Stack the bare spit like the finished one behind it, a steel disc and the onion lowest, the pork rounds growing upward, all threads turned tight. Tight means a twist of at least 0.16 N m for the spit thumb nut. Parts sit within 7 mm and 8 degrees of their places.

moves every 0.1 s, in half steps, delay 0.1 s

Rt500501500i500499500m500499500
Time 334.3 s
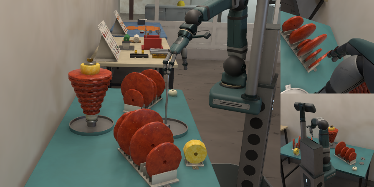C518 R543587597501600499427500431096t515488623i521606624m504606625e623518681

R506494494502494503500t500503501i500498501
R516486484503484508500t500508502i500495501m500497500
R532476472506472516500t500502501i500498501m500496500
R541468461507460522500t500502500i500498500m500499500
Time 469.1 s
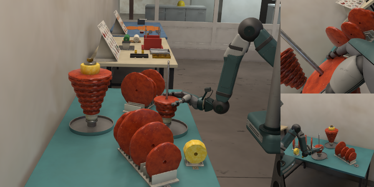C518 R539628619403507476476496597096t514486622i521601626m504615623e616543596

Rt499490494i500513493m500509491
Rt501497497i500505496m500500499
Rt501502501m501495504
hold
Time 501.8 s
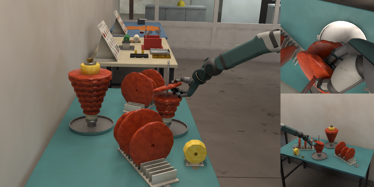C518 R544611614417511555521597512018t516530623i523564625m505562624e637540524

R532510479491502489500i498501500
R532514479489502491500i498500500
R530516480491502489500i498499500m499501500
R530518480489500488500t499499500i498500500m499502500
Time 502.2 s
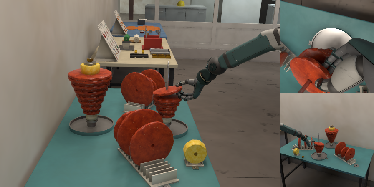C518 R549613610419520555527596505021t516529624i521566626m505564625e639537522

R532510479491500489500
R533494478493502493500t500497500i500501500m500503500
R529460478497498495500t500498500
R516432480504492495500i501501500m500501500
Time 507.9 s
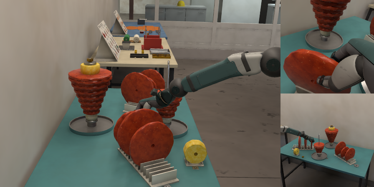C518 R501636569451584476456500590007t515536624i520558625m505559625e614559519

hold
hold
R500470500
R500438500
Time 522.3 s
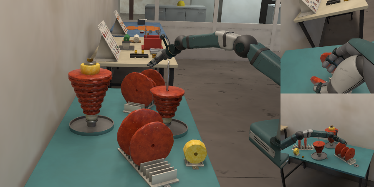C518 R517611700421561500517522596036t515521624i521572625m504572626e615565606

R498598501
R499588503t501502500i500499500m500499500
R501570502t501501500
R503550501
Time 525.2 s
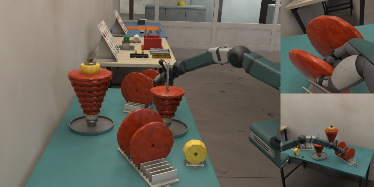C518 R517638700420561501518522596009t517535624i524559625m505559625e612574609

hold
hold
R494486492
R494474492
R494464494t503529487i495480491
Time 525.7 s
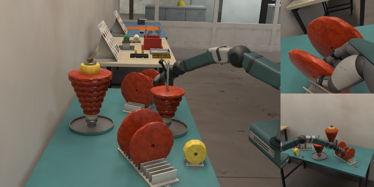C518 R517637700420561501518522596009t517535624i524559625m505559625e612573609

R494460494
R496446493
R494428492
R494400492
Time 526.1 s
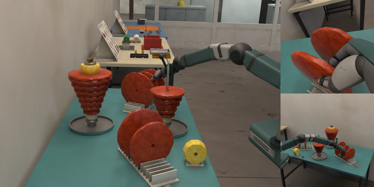C518 R517627700420561501517522596008t515536623i516559625m504559624e614568608

R497382495
R500368493498502501500
R504368485496504505500
R511378466492508513500
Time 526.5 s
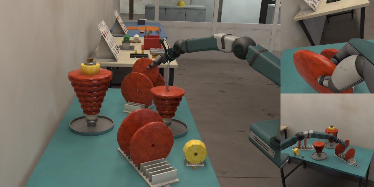C518 R517604699420560500518523596008t515536623i516559625m504559624e616561605

R518388447486514519500t503527488
R525414426479520526500
R531440412475522531500
R535460400473524535500
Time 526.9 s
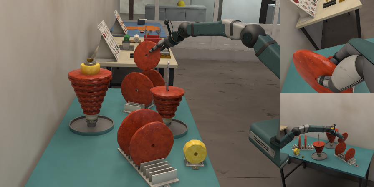C518 R520584690414550503523534591008t515536623i516559625m504559624e621547597

R536464392469524537500
R537468389465524538500
R534468389465524538500
R534468389464522536500t502527488i504478491m500491497
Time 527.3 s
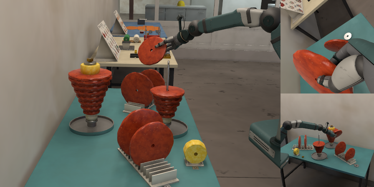C518 R527576669405528511526558577008t515536623i516559625m504559624e634530580

R533468387462520537500
R533466384461520535500
R532466385459518537500
R531464384458516535500
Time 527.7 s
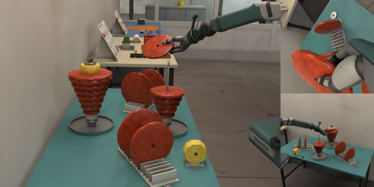C518 R534569647403507522518581556008t514537623i517560625m504559625e647521565

R531466384457514533500
R530480389458512530500
R526500401463510527500
R514532431473506518500
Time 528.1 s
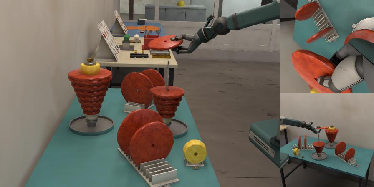C518 R542562625406492533502596529008t514537623i517560625m504559625e662518552

R506558462485502510500
R498566487
R498554494
R498530497
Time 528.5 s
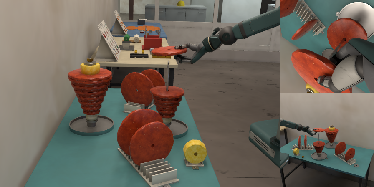C518 R544572616408488538494599516008t514536623i517560625m504559625e666518550

R499510498t502526488i503477489m501490495
R500500500
hold
hold
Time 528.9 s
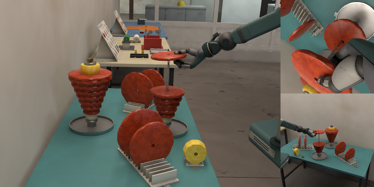C518 R544576616408488537494599516008t514536623i516559625m504559625e664518551

hold
R501500502
R504500502
hold
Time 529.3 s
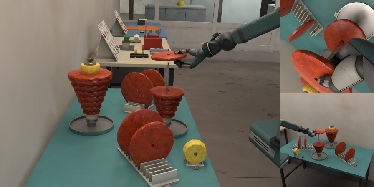C518 R544576616408488538494599516008t514536623i516559625m504559625e664518551

R503498501501500502500
hold
R500500500
R500500500
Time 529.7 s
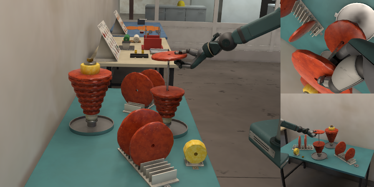C518 R544576616408488538494598516008t514536623i516559625m504559625e664518551

R499504503502500506500
R499510506505500511500
R499516506506500513500
R499516506506500513500
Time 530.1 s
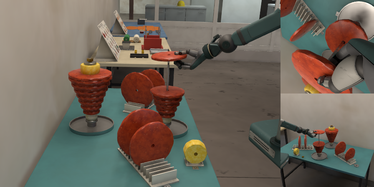C518 R544577617409484538491598518008t514536623i516559625m504559625e663518552

R501510504
R501504502
hold
R500498500500500500500t501526488i503477489m500491496
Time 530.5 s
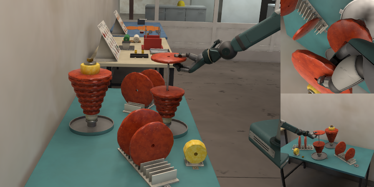C518 R544579617410478538486597521008t514536623i516559625m504559625e661518553

hold
R500502500i502478490
R502506499t503527488i498486494
R502510499t506527488i497489495
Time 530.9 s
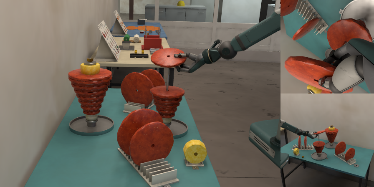C518 R544580618410479538486597521008t510536623i522556624m503561625e661518553

R500512500t507527489i499485494m501488495
R500512500
R500510500
Rt507526489i498484493
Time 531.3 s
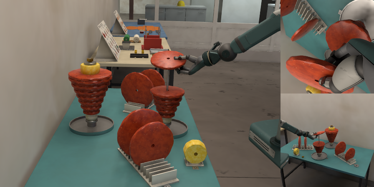C518 R544582618410479538486597521008t511536623i522558625m503561625e660518554

hold
hold
R500516500
R500532500t508526488
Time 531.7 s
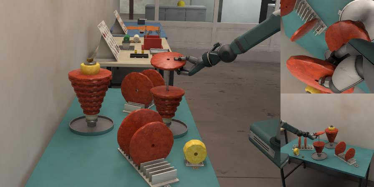C518 R544583618410479538486597521008t511536623i522558625m503561625e659518554

R500546500498500497500
R500548500496500493500
R502554499496500491500
R500556500495500489500i498482492
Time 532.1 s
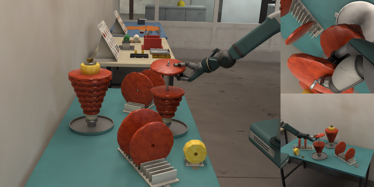C518 R544592618409482538489598519008t513536623i522559625m503560625e654519557

R500550500495500489500
R499538498494500492500t505520492i499486494m500492496
R499522498497500495500t502507498i500495498m500497499
Rt500499500i501501500m500501500
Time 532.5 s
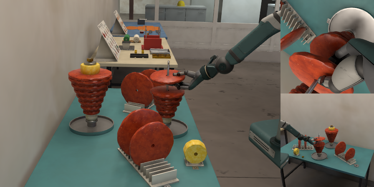C518 R544602618408489538495599516008t514536623i521559625m503560625e650520559

Rt499497500i501503500m500504500
Rt500497500i501503500m500504500
hold
hold
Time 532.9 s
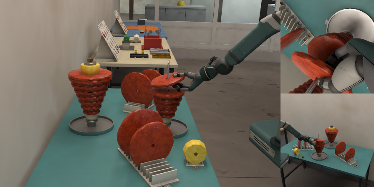C518 R544603618408491539496599515015t513533624i522563625m503563625e649520559

hold
hold
Rt499500499m501500500
R508498497499500498500t499499499i499499500m501501500
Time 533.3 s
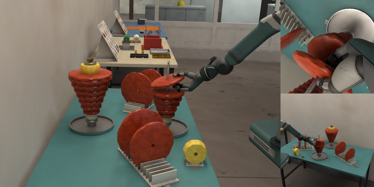C518 R544603617408491538496599515018t514532624i522564625m503565625e649520559

R521498491496500493500
R534502487495500489500t500499500
R538506485495500489500i500498499
R536514486495500489500i500498499m499499500
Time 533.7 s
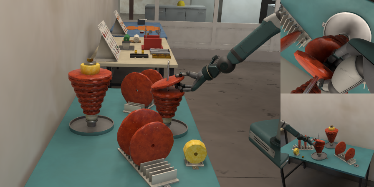C518 R549603615408496539501599513020t513531623i521565626m504566625e655519556

R534518487493502490500i500497499
R534520487493502490500i500497499
R532524486493500490500
R532516486496500491500t501498501i500500499m501502500
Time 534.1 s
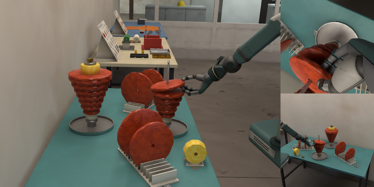C518 R555607613408504540508599509019t513531623i522565625m503565625e658518555

R538498485497500492500t502497501
R537462487t502496501i500503500
R526422492m500501500
R508408519508498497500i500503501m500501500
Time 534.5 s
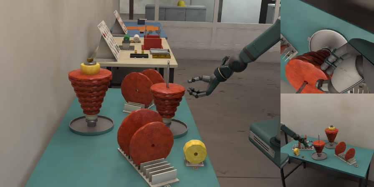C518 R563604610409509540513599507023t515528624i522565624m504567626e669518549

R487424559517496493500
R469460598529492490500t500498501m500501500
R460496618536490488500t500498500
R462516626539488486500i499501500m500501500
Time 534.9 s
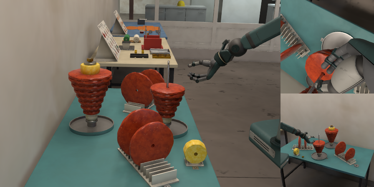C518 R560591620408509538517597518027t515526624i522568625m504568626e668518549

R461524629539486483500m500501500
R462524631540486481500t500499500i500502500m500502500
R462524631540484481500i500501500m500501500
R465524631541484478500t500499500i500501500m500501500
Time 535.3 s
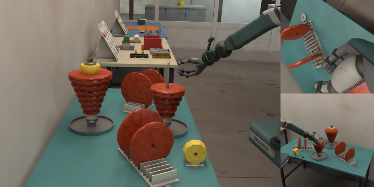C518 R550596648405511530525584548030t515525624i521569625m504569626e647522568

R463524633541484478500
R463524633539484476500t500499500i500501500m500501500
R464524630539484476500
R463524628538484475500t500498500i500501500m500502500
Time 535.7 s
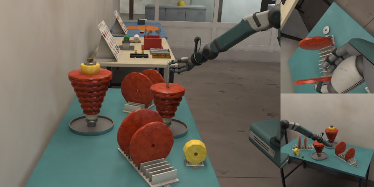C518 R542600673405520522530562572031t515524624i521570625m504570626e634532585

R461522629540484473500i500501500m500501500
R461522629539484472500i500501500m500501500
R463522625537484473500i500501500
R465522617536486474500i500501500m500501500
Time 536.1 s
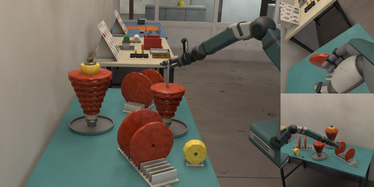C518 R533605698408534518530535589034t515522624i521571625m504571626e625549601

R469520605532486476500
R477526580526490481500
R488538551517494489500
R497538524
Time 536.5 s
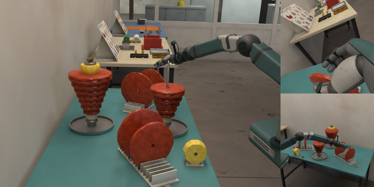C518 R528609716412544518526514596035t515522624i521572625m504572626e620564610

hold
R501504502
R500500500500500500500
hold
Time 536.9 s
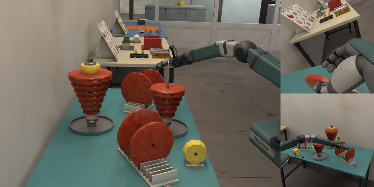C518 R527614719412545518525510596035t515522624i521572625m504572626e619569613

hold
R500524500
R500552500
R500578500
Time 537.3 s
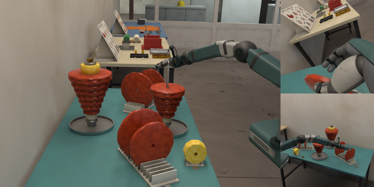C518 R527615719412545518525510596035t515522624i521572625m504572626e619570613

R500582500t501501500i500499500m500499500
R502570499t501500500
R501550502
R501534502t500504499i500497499m500498499
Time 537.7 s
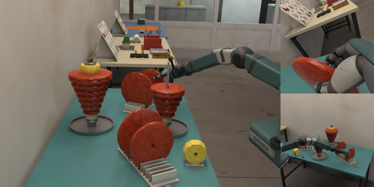C518 R527631719413545518525510596034t515523624i521571625m504572626e617577615

R500528500t500499500i500499500m500499500
R502516499t500503500i500498500m500498500
Rt500506499i500496499m500497499
Rt501510499i500494499m500496499
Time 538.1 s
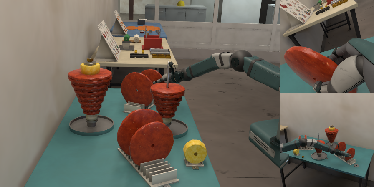C518 R527637719413545518525510596032t515523624i521570625m504570625e617580616

R500500500t500503500i500496500m500495500
Rt500501501
Rt499500501i500498501m500496501
Rt499502501i500497501m500495500
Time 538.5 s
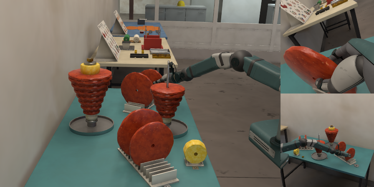C518 R527637719413545518525510596021t516529624i521565625m504565625e617580616

Rt500503500i500496500m500495500
Rt500504500i500495500m500494500
Rt500505500i500494500m500495500
Rt500499500i500495500m500500499
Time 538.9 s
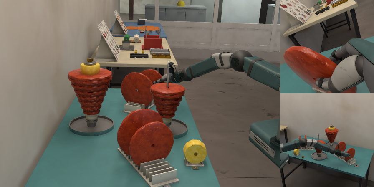C518 R527637719413545518525510596014t515532624i521561625m504560626e617580616

Rt500501499i500499499m500498499
Rt501513496i500493497m501494498
Rt503526491i499486494m501490497
Rt504533486i499480492m501488495
